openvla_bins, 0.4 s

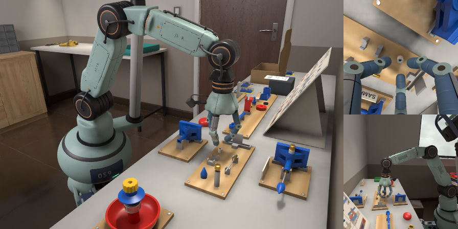R 147 71 761, 2 92 38, 53 -34 78, 30, tips 0 -27 146, 18 10 145, -18 11 145. Base. Camera 1202, -2 -92 -39

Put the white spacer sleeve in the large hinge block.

129 129 128 129 127 129 63 128 126 130 133 132 131 123 132 131 128 128 128
